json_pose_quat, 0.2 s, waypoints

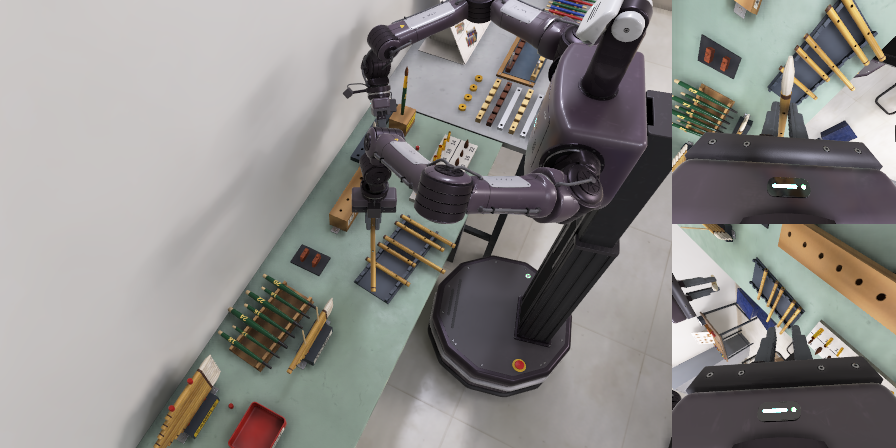R 518 -78 1010, -28 62 -73, 21 -70 -68, 22. L 482 199 991, -3 12 -99, -97 -24 0, 12. Base. Camera 331 986 2220, 17 -52 -84, -96 -27 -3
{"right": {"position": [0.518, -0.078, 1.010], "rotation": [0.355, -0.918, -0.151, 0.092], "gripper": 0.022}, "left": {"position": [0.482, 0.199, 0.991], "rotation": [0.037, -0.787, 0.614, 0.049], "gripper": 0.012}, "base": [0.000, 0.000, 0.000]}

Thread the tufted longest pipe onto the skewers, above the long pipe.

{"right": {"position": [0.539, -0.138, 0.980], "rotation": [0.255, -0.958, -0.106, 0.079]}, "left": {"position": [0.506, 0.261, 0.994], "rotation": [0.089, -0.742, 0.656, 0.102], "gripper": 0.000}}
